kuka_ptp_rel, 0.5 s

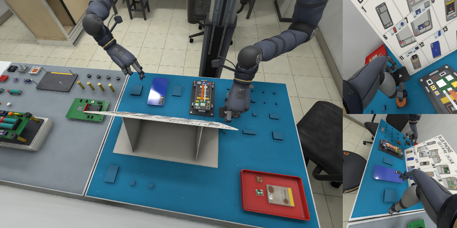R joints -17 53 2 107 85 -69 -68, 352 -331 113, 0 1 -100, 29 96 1, 94, tips 15 -8 124, 24 101 126, 6 102 125, -10 40 66, -21 39 60. L joints 2 18 -37 111 -9 -73 50, 439 98 70, 1 -8 -100, -99 -11 0, 27, tips 16 -18 107, 16 -76 108, 6 -45 63, -10 -43 56, -22 -42 51. Torso joints 843. Base. Camera 803 6 649, -46 -18 -87, -27 96 -5

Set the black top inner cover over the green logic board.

R: PTP_REL {A1 -0.22, A2 0.00, A3 0.10, A4 0.23, A5 -0.09, A6 0.10, A7 0.08}
R: GRIP(94.6)
L: PTP_REL {A1 0.43, A2 -8.50, A3 -12.30, A4 -5.62, A5 -11.81, A6 -2.86, A7 10.03}
L: GRIP(11.6)
